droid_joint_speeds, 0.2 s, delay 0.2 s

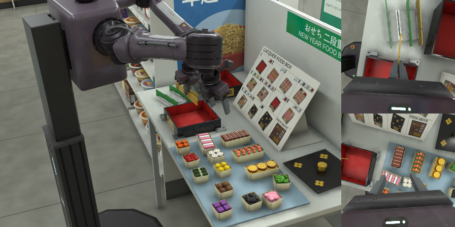R joints 111 67 -124 130 -62 -17 -42, 419 -245 203, 29 5 -95, 16 -99 0, 67. L joints 94 5 -124 83 -73 2 74, 473 93 111, 3 30 -95, 100 -7 1, 2. Torso joints 783. Base. Camera -360 -1399 980, 39 78 -50, 88 -48 -6

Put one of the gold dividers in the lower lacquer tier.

[-0.17, 0.10, 0.00, -0.13, 0.07, -0.19, 0.18, 0.43, -0.15, -0.49, -0.04, -0.47, 0.02, 0.07, -0.11, 1.00, 0.003, 0.000, 0.000, 0.00]
